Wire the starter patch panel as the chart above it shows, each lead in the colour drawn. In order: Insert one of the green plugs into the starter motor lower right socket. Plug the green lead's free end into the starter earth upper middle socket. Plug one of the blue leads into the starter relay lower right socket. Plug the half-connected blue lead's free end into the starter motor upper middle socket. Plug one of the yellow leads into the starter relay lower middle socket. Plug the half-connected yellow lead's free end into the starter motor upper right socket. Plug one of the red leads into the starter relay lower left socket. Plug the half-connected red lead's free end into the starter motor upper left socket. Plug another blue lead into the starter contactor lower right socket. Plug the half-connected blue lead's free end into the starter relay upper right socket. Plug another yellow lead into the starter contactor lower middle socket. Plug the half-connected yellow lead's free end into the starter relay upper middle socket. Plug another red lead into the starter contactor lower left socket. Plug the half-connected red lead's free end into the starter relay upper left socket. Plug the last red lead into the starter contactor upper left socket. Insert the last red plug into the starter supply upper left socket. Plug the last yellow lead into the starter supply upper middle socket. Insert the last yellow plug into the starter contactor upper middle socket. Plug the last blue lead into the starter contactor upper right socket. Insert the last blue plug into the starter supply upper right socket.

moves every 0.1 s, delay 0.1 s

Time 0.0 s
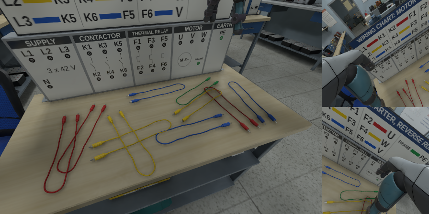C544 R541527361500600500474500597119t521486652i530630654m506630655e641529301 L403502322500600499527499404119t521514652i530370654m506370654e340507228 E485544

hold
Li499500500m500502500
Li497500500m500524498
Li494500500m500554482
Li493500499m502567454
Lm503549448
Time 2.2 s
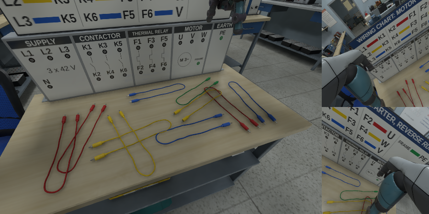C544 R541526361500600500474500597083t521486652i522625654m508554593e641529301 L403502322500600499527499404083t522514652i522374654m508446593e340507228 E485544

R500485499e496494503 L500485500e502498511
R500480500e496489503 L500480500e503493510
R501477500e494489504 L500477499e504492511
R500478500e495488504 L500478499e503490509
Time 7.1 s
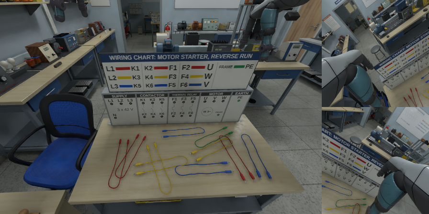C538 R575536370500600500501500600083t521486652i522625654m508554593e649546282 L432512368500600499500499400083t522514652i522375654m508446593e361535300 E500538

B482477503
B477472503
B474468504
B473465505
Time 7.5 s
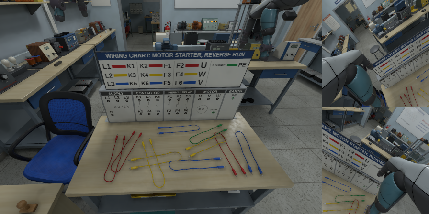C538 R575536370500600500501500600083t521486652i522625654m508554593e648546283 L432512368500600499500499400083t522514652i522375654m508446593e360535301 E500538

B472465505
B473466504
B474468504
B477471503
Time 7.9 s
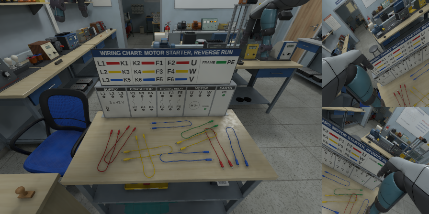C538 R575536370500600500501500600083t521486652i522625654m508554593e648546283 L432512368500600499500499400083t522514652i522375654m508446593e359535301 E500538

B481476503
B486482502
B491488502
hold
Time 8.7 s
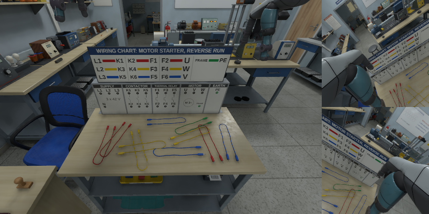C538 R575536370500600500500500600083t521486652i522625654m508554593e648546283 L432512368500600499500499400083t522514652i522375654m508446593e360535300 E500538

hold
R502500499
hold
hold
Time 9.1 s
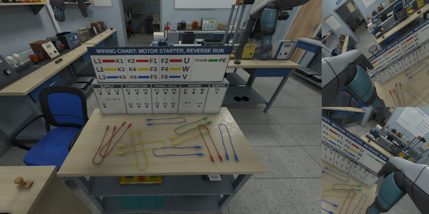C538 R575536370500600500501500600083t521486652i522625654m508554593e648546283 L432512368500600499500499400083t522514652i522375654m508446593e359535301 E500538

hold
hold
B500499500
B501494500
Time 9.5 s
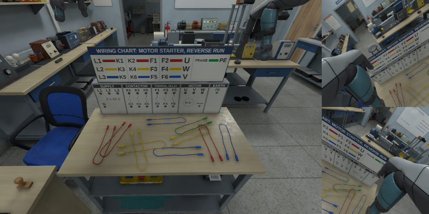C538 R575536370500600500501500600083t521486652i522625654m508554593e648546283 L432512368500600499500499400083t522514652i522375654m508446593e360535301 E500538

B503488501
B504482501
B505476501
B506471501
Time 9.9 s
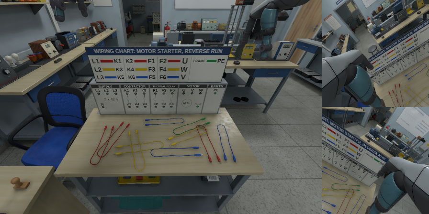C538 R575536370500600500501500600083t521486652i522625654m508554593e649546283 L432512368500600499500499400083t522514652i522375654m508446593e360535301 E500538

B507468502
B507465502
B508464502
B508464502
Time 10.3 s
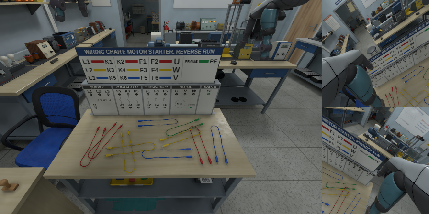C538 R575536370500600500501500600083t521486652i522625654m508554593e648546283 L432512368500600499500499400083t522514652i522375654m508446593e360535301 E500538

B508465502
B507466502
B506469501
B506474501
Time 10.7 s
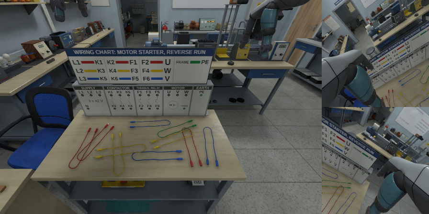C538 R575536370500600500501500600083t521486652i522625654m508554593e648546283 L432512368500600499500499400083t522514652i522375654m508446593e359535300 E500538

B505479501
B503485501
B502491501
hold
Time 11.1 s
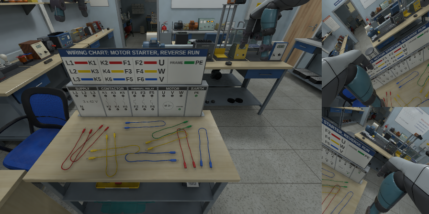C538 R575536370499600500501500600083t521486652i522625654m508554593e647546283 L432512368500600499500499400083t522514652i522375654m508446593e359535300 E500538

hold
hold
hold
hold
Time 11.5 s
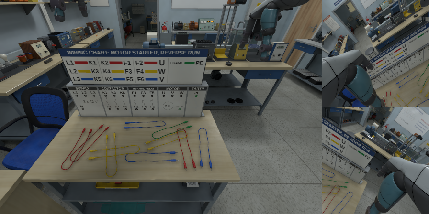C538 R575536370500600500501500600083t521486652i522625654m508554593e648546283 L432512368500600499500499400083t522514652i522375654m508446593e360535301 E500538

hold
hold
hold
hold
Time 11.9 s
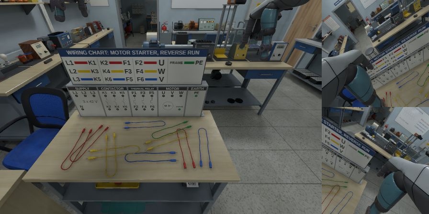C538 R575536370500600500501500600083t521486652i522625654m508554593e648546283 L432512368500600499500499400083t522514652i522375654m508446593e360535301 E500538

L506510503t500498501i499503501e496496495
L515521508t500495501i499506500e493490491
L524535514500499500500t500491501i500509500e491488489
L530545517500498499500t500489501i500509499e498495497
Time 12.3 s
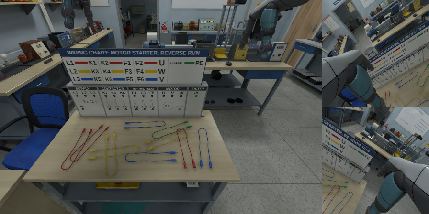C538 R575536370500600500501500600083t521486652i522625654m508554593e648546283 L438520371499600499501499400075t522510653i521382656m508446593e358531298 E500538

L534551519500496498500t500488501e506510508
L536553520501495497500i500505499e512520515
L536555521501494496500t500496498i500507500e515524518
L536553520501492496500t500494499i500510496e516523518
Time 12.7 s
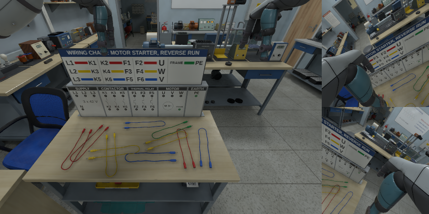C538 R575536370500600500501500600083t521486652i522625654m508554593e648546283 L452542380503600499508499400059t522498654i522391654m508446593e362537303 E500538

L536553519501491496500t500492500i501511491e519523519
L536551519502491496500t500491499i502510486e520524518
L535553519501491496500t501490493i503509485e522526518
L535553519501491496500t501489485i502509489e524526518
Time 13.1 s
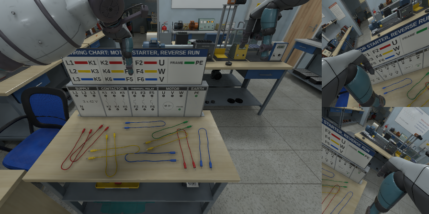C538 R575536370500600500501500600083t521486652i522625654m508554593e648546283 L465561387507600501520499402043t522489653i523404643m508446593e368545309 E500538

L535553520502491496500t502489482i502510495e525527517
L535554520502491496500t501492486i501510499e527527517
L536553519502491496500t501492493i501505500e529528516
L536553519502491496500t500491498i500504500e531528515
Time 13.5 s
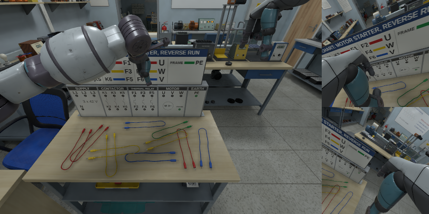C538 R575536370500600500501500600083t521486652i522625654m508554593e648546283 L482586396514599504534499406023t524475634i526417635m508446593e383558319 E500538

L535552519502491497500t500491500i500502500e533528514
L535553519502491497500e535529512
L536554519503491497500t500498500e536530511
L535552520503491496500t500499500e537528509
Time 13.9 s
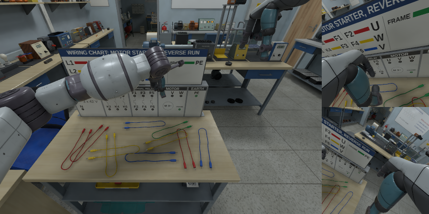C538 R575536370500600500501500600083t521486652i522625654m508554593e648546283 L496606403517598507544499410013t524466634i526418635m508446593e394567323 E500538

L535554520503491496500t500502499i500502499e539529508
L535552520503491497500t501498498i501505498m500500498e542528506
L536553519503491497500t500500499i500501500m500499500e545529505
L536553519503491497500t500497499i500502499m500500499e546527503
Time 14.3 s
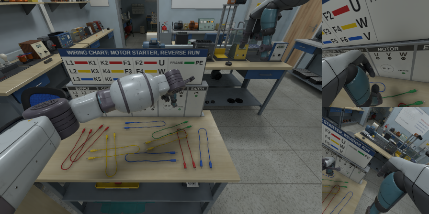C538 R575536370500600500501500600083t521486652i522625654m508554593e648546283 L513631412521597513557499418011t524465632i526422634m508446592e416582327 E500538

L536554519503491497500t500500501i500497501m500500501e548526501
L535553520504492498500i500498501e551525498
L533554520503493498500e552523496
L531555518503495498500e552522493
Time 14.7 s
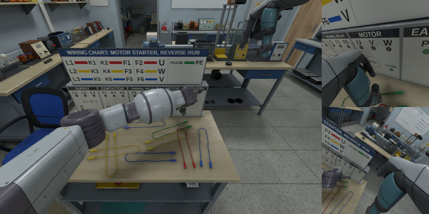C538 R575536370500600500501500600083t521486652i522625654m508554593e648546283 L528654420522596518566499425012t524465633i526419635m508446593e437592327 E500538

L525553515502497499500e546520491
L518549511502498500500e539517491
L509539508
L504527505
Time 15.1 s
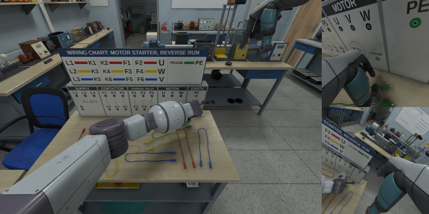C538 R575536370500600500501500600083t521486652i522625654m508554593e648546283 L536674425522595520568500427012t524465633i526419636m508446593e454600323 E500538

L500513503
hold
hold
hold
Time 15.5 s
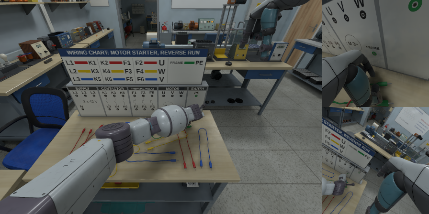C538 R575536370500600500501500600083t521486652i522625654m508554593e648546283 L536678426522595521568500427012t524465633i526419636m508446593e456601323 E500538

L499501500
L498501500
L496501499
L495501499
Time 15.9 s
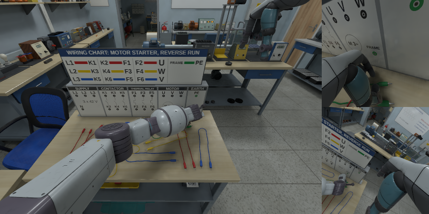C538 R575536370500600500501500600083t521486652i522625654m508554593e648546283 L536678426522595521568500427012t524465633i526419636m508446593e456601322 E500538

L495502499500499499500
L495502499
L495502498
L495502498
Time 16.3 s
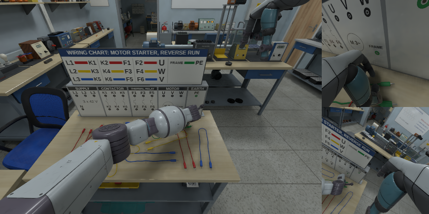C538 R575536370500600500501500600083t521486652i522625654m508554593e648546283 L533679425523595522569500428012t524465633i526419636m508446593e453602322 E500538

L495502499500499500500
L495502499
L495502498
L495503498
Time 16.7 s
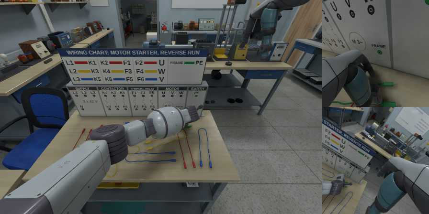C538 R575536370500600500501500600083t521486652i522625654m508554593e648546283 L532679425522595522570500428012t524465633i526419636m508446593e451603322 E500538

L496503499500499500500
L496503499
L496503499
L497504499
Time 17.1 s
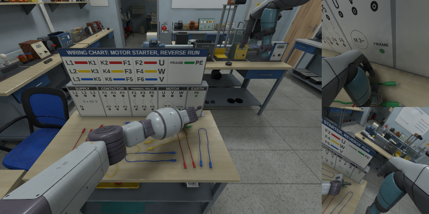C538 R575536370500600500501500600083t521486652i522625654m508554593e648546283 L529681424522595522570500429012t524465633i526419636m508446593e449604322 E500538

L498505500
L499505500500499500500
L500505500e503498501
L500505500
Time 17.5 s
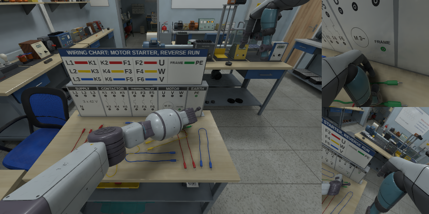C538 R575536370500600500501500600083t521486652i522625654m508554593e648546283 L529683424522595522571500429012t524465633i526419636m508446593e450604321 E500538

L499505500
L499506499
L500505500
L500505501
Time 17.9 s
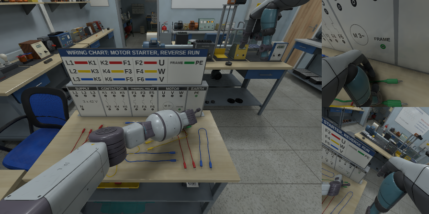C538 R575536370500600500501500600083t521486652i522625654m508554593e648546283 L529685424522595522571500429012t525465633i526419636m508446593e450605321 E500538

L500506500
L500500500
Lt499500501
hold
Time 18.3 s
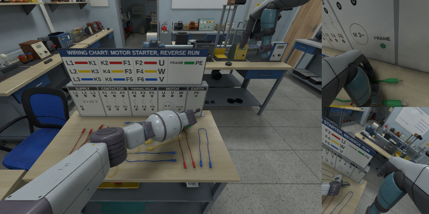C538 R575536370500600500501500600083t521486652i522625654m508554593e648546283 L529685424522595522571500429012t525465633i526419635m508446593e450605321 E500538

hold
hold
hold
L507501503
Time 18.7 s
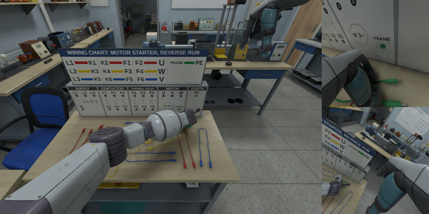C538 R575536370500600500501500600083t521486652i522625654m508554593e648546283 L529685424522595522571500429012t524465633i526419636m508446593e450605321 E500538

L514501506t499499500
L518501508
L518502508500500501500
L516502507t501501501
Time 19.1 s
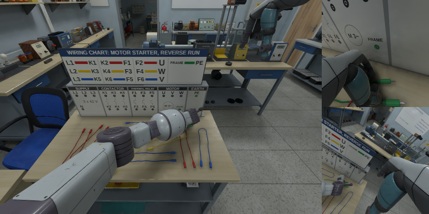C538 R575536370500600500501500600083t521486652i522625654m508554593e648546283 L535685427522595522571500429010t523463633i526419635m508446593e460604321 E500538

L513502505
L507501503
Lt501502501i499500500
hold
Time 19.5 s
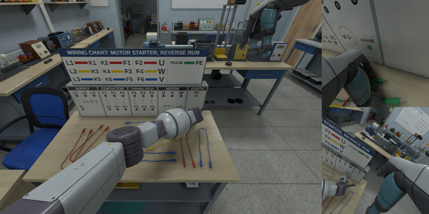C538 R575536370500600500501500600083t521486652i522625654m508554593e648546283 L538685428522595522571500429010t523463633i526419635m508446593e465603320 E500538

Lt502503501
hold
hold
Lt500502501
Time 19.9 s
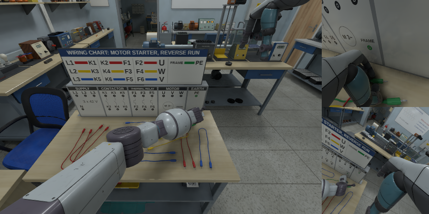C538 R575536370500600500501500600083t521486652i522625654m508554593e648546283 L538685428522595522571500429012t525465633i526419635m508446593e465603320 E500538

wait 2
Lt499499500i500503500
Lt499496500i501505500
Li501505500
Lt500496500i501505500
Li501505500
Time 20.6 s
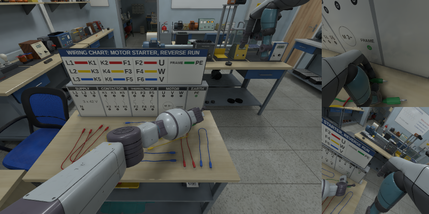C538 R575536370500600500501500600083t521486652i522625654m508554593e648546283 L539685428522595522571500429007t524462633i527424636m508446593e466603320 E500538

Li500505500
Lt499497500i500505500
Lt500496500i500502500
Lt500496499i501505498m500500499
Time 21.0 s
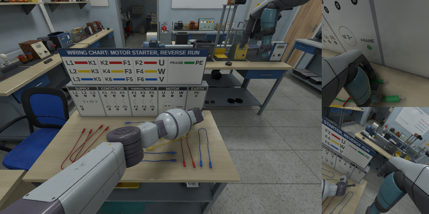C538 R575536370500600500501500600083t521486652i522625654m508554593e648546283 L539685428522595522571500429002t525460633i527429636m508446593e466603320 E500538

Lt501489495i502511494m500500497
Lt501484492i503517490m500501496
Lt501483492i503516491m500500496
L500501501m501500496
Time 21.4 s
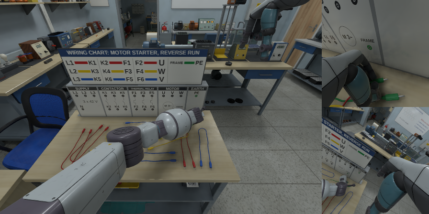C538 R575536370500600500501500600083t521486652i522625654m508554593e648546283 L538685428522595522571500429000t525458633i529432635m508446589e466603320 E500538

Lm501500496
Lt502484492i501516491m500500496
Lt503483492m500500496
hold
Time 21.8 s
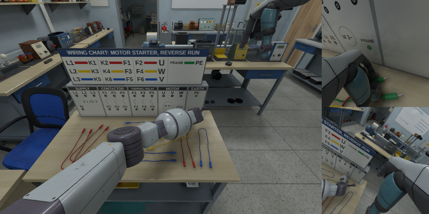C538 R575536370500600500501500600083t521486652i522625654m508554593e648546283 L538685429522595522571500429000t524457632i529432635m509446584e466603320 E500538

Lm500500496
L500502500
L500499499
L499490498499498498500i502517490m500498498
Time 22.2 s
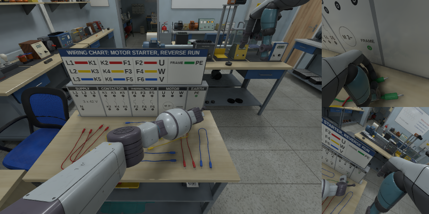C538 R575536370500600500501500600083t521486652i522625654m508554593e648546283 L538685428522595522571500429000t524457633i529432635m509446580e465603320 E500538

L497481495496494496500e488492506
L494478492492486491500t502487494i501513493e488485510
L493481487488479485500t502485493i503515491e487480511
L492485485487475482500t503483492i504516490e483489508
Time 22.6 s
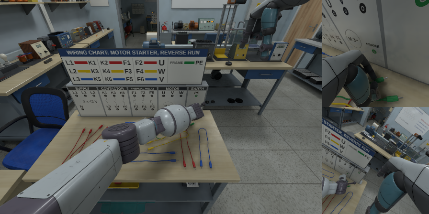C538 R575536370500600500501500600083t521486652i522625654m508554593e648546283 L537678425528594519579488440000t524457633i527432636m509444579e460598323 E500538

L490485485488474480500t503482491i504517489e478502502
L490489483490474479500
L489486487492474478500
L490487494494474477500
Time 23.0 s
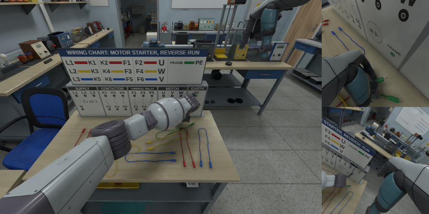C538 R575536370499600500501500600083t521486652i522625654m508554593e648546283 L534672419548586520587457476000t524457633i527432636m509444579e448602323 E500538

L491489503496475478500
L494494515498479481500e490509495
L497499523500484485500e501502499
L500501525500491492500
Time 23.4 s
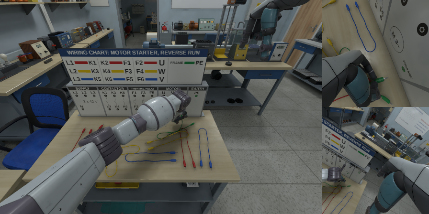C538 R575536370500600500501500600083t521486652i522625654m508554593e648546283 L532667423562570535574432506000t524457633i527432636m509444579e444606321 E500538

L500501521
L500500512
L500501503501500500500
Lt503483492i504517490
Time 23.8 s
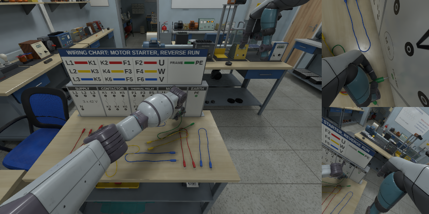C538 R575536370500600500501500600083t521486652i522625654m508554593e648546283 L532667430563568538570429510000t524457633i527432636m509444579e448604322 E500538

Lt502487494i503513492m500500499
Lt502491496i502509495
L500500500t501492496
hold
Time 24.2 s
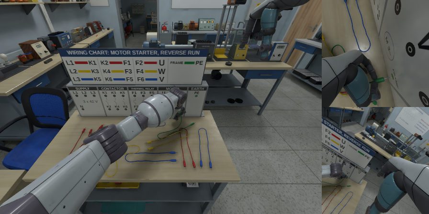C538 R575536370500600500501500600083t521486652i522625654m508554593e648546283 L532668430563567539570429509000t524457633i529432636m509444578e448604322 E500538

hold
hold
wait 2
L500500501t502490496i501509495m500500501
L500501503i501510495
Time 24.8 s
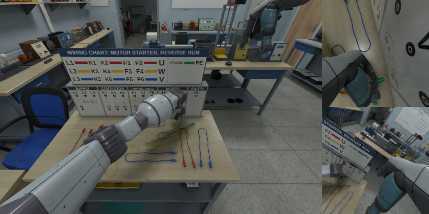C538 R575536370500600500501500600083t521486652i522625654m508554593e648546283 L532668430563567539570429509000t523457633i528432636m509444578e448604322 E500538

L500501505
L500501505
L500501505
L500501505
